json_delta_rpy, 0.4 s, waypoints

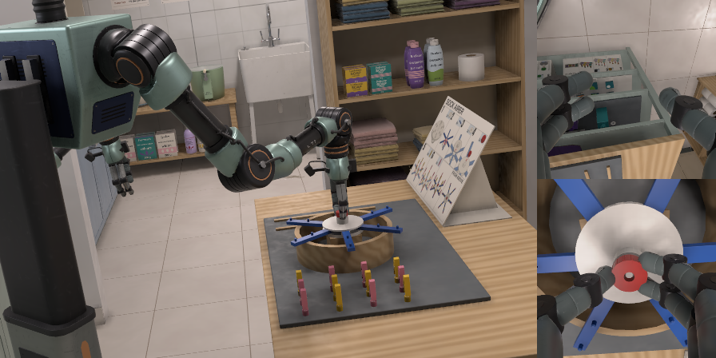R 534 -364 126, 0 0 -100, 80 60 0, 16, tips 0 -17 144, 12 17 146, -12 16 145. L 417 279 175, 25 0 -97, 79 58 20, 54, tips 0 36 145, 12 -35 147, -12 -35 146. Base. Camera -958 -1310 789, 75 59 -30, 58 -80 -12

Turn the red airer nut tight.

{"right": {"position": {"x": 0.5, "y": 2.0, "z": -2.1}, "rotation": {"roll": 0.4, "pitch": 0.0, "yaw": -51.6}, "grip": 0.01, "thumb": {"thumb_x": 0.0, "thumb_y": 27.1, "thumb_z": -14.9}, "index": {"index_x": 0.0, "index_y": -23.2, "index_z": -9.7}, "middle": {"middle_x": 0.0, "middle_y": -20.3, "middle_z": -8.9}}, "left": {"position": {"x": 0.6, "y": -0.1, "z": -0.2}, "rotation": {"roll": 0.0, "pitch": 0.1, "yaw": 0.0}, "thumb": {"thumb_x": 0.0, "thumb_y": -0.3, "thumb_z": 0.1}, "index": {"index_x": 0.0, "index_y": -0.4, "index_z": -0.4}, "middle": {"middle_x": 0.0, "middle_y": -0.4, "middle_z": -0.4}}, "base": {"forward": 0.2, "left": 0.1, "turn_left": 0.0}}
